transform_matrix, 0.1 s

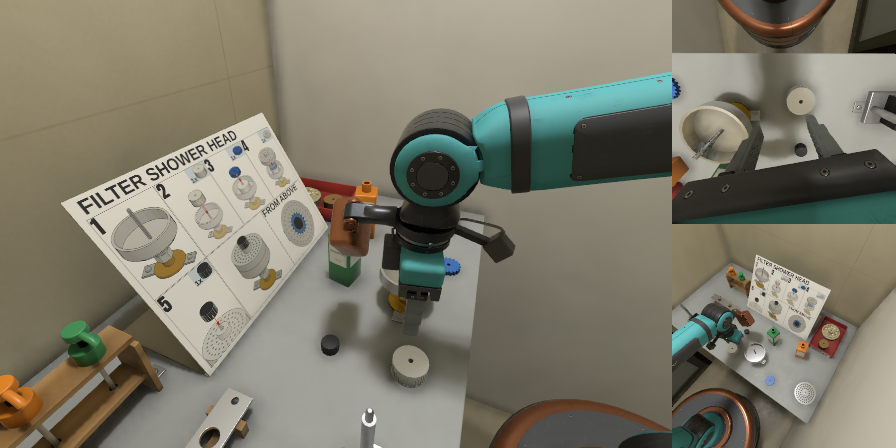R 496 81 101, 0 0 -100, -32 95 -1, 60. Camera 430 411 458, 41 -73 -56, -88 -48 -1
matrix: -0.948 -0.319 0.004 0.496 -0.319 0.948 -0.004 0.081 -0.003 -0.005 -1.000 0.101; gripper: 0.060

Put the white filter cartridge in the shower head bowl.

matrix: -0.948 -0.319 0.002 0.479 -0.319 0.948 0.004 0.106 -0.004 0.004 -1.000 0.069
